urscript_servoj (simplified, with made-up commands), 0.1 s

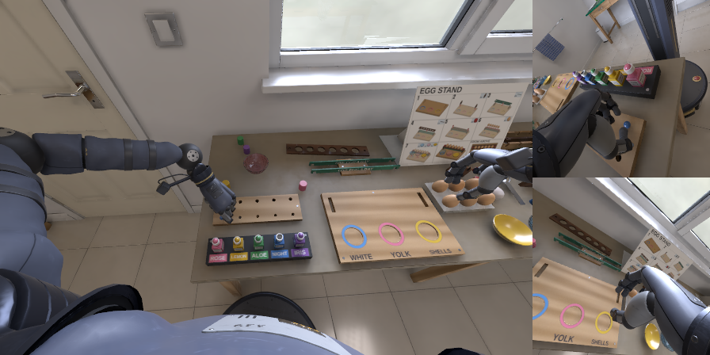R joints 87 93 -80 128 72 -65 39, 439 -380 1034, 0 0 -100, 100 0 0, 29, tips 15 25 124, 23 69 125, 6 69 125, -10 40 66, -22 39 59. L joints 83 54 -116 102 122 -56 -94, 386 200 813, -1 0 -100, 54 84 0, 14, tips 18 -27 106, 17 -67 108, 6 -44 74, -10 -41 66, -22 -39 59. Torso joints 694. Base. Head 9 53. Camera 124 11 1398, 60 9 -79, 15 -99 0
right: servoj([1.5151, 1.6300, -1.3935, 2.2338, 1.2630, -1.1405, 0.6771])
right: rq_move(177)
right: set_thumb([0.015, 0.025, 0.124])
right: set_index([0.023, 0.069, 0.125])
right: set_middle([0.006, 0.069, 0.125])
right: set_ring([-0.010, 0.040, 0.066])
right: set_little([-0.022, 0.039, 0.059])
left: servoj([1.4557, 0.9382, -2.0182, 1.7866, 2.1258, -0.9730, -1.6327])
left: rq_move(219)
left: set_thumb([0.018, -0.027, 0.106])
left: set_index([0.017, -0.067, 0.108])
left: set_middle([0.006, -0.044, 0.074])
left: set_ring([-0.010, -0.041, 0.066])
left: set_little([-0.022, -0.039, 0.059])
set_torso([0.694])
set_base([0.000, 0.000, 0.0000])
set_head([0.1553, 0.9184])

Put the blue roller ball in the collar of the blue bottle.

right: servoj([1.5147, 1.6288, -1.3938, 2.2329, 1.2626, -1.1404, 0.6774])
right: rq_move(178)
right: set_little([-0.021, 0.039, 0.059])
left: servoj([1.4405, 0.9299, -2.0162, 1.7705, 2.1245, -0.9676, -1.6430])
left: set_thumb([0.018, -0.026, 0.106])
left: set_index([0.017, -0.066, 0.108])
left: set_ring([-0.010, -0.041, 0.065])
left: set_little([-0.021, -0.039, 0.059])
set_base([0.000, 0.000, -0.0003])
